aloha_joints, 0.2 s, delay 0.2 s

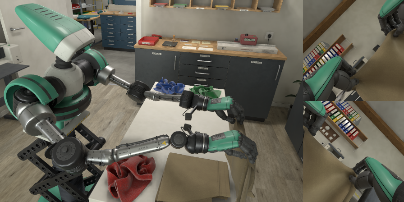R joints 80 29 -55 62 18 -20 34, 835 -189 1058, 78 4 -62, 60 24 77, 1, tips 19 44 122, 20 61 127, 4 58 127, -13 50 121, -27 52 109. L joints 75 2 -42 57 -18 -36 44, 821 15 1057, 78 3 -62, -61 18 -77, 1, tips 15 -32 125, 21 -48 125, 3 -48 126, -13 -47 122, -28 -49 110. Torso joints 205. Base. Camera 693 -775 1520, -25 85 -47, 96 29 2
[1.307, 0.028, -0.735, 0.989, -0.310, -0.632, 0.775, 0.01, 0.015, -0.032, 0.125, 0.021, -0.048, 0.125, 0.003, -0.048, 0.126, -0.013, -0.047, 0.122, -0.028, -0.049, 0.110, 1.393, 0.508, -0.952, 1.074, 0.306, -0.347, 0.587, 0.01, 0.019, 0.044, 0.122, 0.020, 0.061, 0.127, 0.004, 0.058, 0.127, -0.013, 0.050, 0.121, -0.027, 0.052, 0.109, 0.205, 0.000, 0.000, 0.000]

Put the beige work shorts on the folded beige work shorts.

[1.208, 0.079, -0.740, 1.168, -0.305, -0.718, 0.760, 0.00, 0.019, -0.067, 0.109, 0.019, -0.030, 0.116, 0.005, -0.038, 0.120, -0.013, -0.047, 0.122, -0.028, -0.049, 0.110, 1.305, 0.592, -0.927, 1.252, 0.237, -0.417, 0.662, 0.00, 0.019, 0.068, 0.110, 0.020, 0.037, 0.117, 0.005, 0.046, 0.121, -0.013, 0.050, 0.121, -0.027, 0.052, 0.109, 0.207, 0.000, 0.000, 0.000]
